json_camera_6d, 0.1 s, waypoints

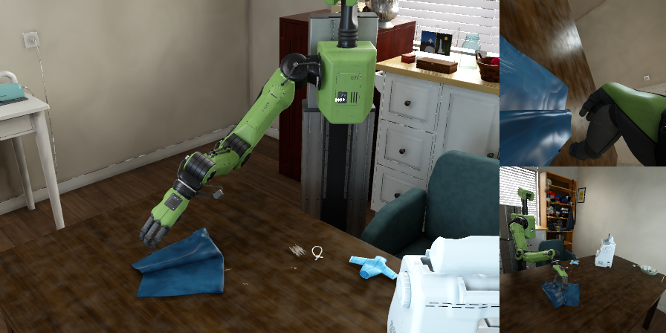R -247 193 1407, -44 73 52, -38 37 -85, 50, tips 15 15 124, 21 79 125, 4 79 126, -12 80 122. Camera 857, -2 -91 -42
{"arm": {"position": [-0.247, 0.193, 1.407], "rotation": [0.810, 0.574, -0.117, -0.383, 0.369, -0.847], "gripper": 0.050, "thumb": [0.015, 0.015, 0.124], "index": [0.021, 0.079, 0.125], "middle": [0.004, 0.079, 0.126], "ring": [-0.012, 0.080, 0.122]}}

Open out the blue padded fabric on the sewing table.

{"arm": {"position": [-0.251, 0.208, 1.399], "rotation": [0.808, 0.577, -0.117, -0.385, 0.368, -0.846], "gripper": 0.050, "thumb": [0.015, 0.014, 0.124], "index": [0.021, 0.079, 0.125], "middle": [0.004, 0.080, 0.125], "ring": [-0.012, 0.080, 0.122]}}
